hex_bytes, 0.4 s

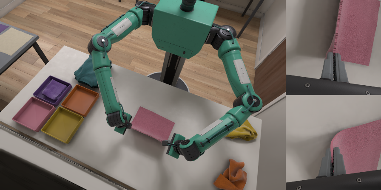R -46 971 344, 25 96 15, 40 -24 89, 3. L 169 939 243, -32 87 37, 40 -24 89, 3. Base. Camera 1049, 3 86 50, 100 -4 0

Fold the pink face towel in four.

81D64D8A17CF806808F7D7B46448987CD80C7EDF85800800800
